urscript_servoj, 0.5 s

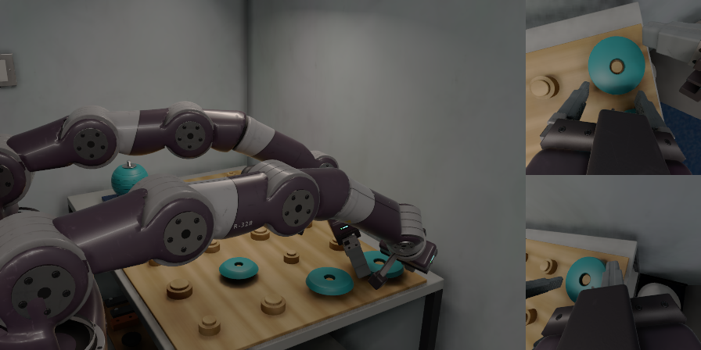R joints -2 81 -2 40 54 29 -60, 771 -81 52, 61 41 -68, 41 -90 -17, 0. L joints -15 72 5 41 7 39 -15, 695 1 42, 36 -18 -91, -43 -90 1, 84. Torso joints 688. Base. Camera 22 -744 579, 48 81 -33, 86 -51 1
servoj([-0.0307, 1.4170, -0.0294, 0.7019, 0.9446, 0.4991, -1.0489]) # right
rq_move(255) # right
servoj([-0.2623, 1.2572, 0.0817, 0.7111, 0.1240, 0.6836, -0.2585]) # left
rq_move(27) # left
set_torso([0.688])
set_base([0.000, 0.000, 0.0000])

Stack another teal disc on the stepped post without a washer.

servoj([-0.0423, 1.4437, -0.0128, 0.6781, 0.9773, 0.4862, -1.0822]) # right
servoj([-0.2728, 1.3708, 0.0311, 0.6069, 0.1075, 0.7156, -0.2256]) # left
set_base([0.000, 0.000, 0.0002])
